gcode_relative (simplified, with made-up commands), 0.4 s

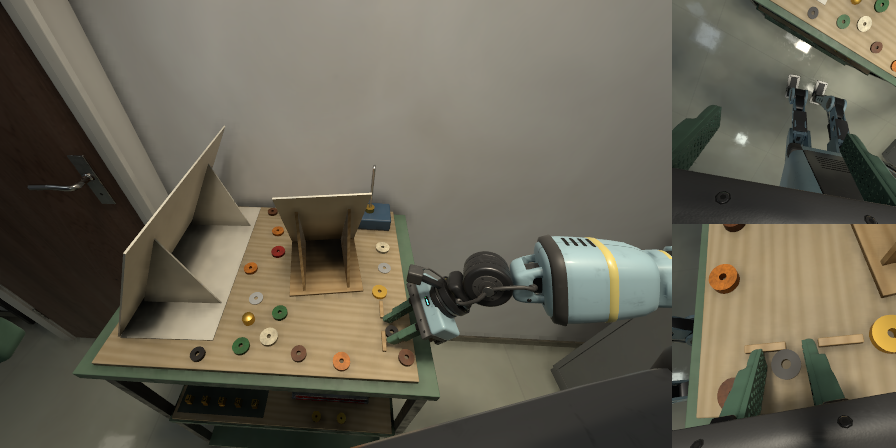R 372 -182 33, 10 62 -78, 99 -15 1, 34. L 260 240 388, 0 0 -100, 0 -100 0, 110. Base. Head -12 43. Camera 138 -17 562, 72 -15 -68, -21 -98 0

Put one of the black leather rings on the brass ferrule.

T1 G91 G1 X0.0 Y0.2 Z-4.0 A-0.2 B0.1 C0.0 S33.6
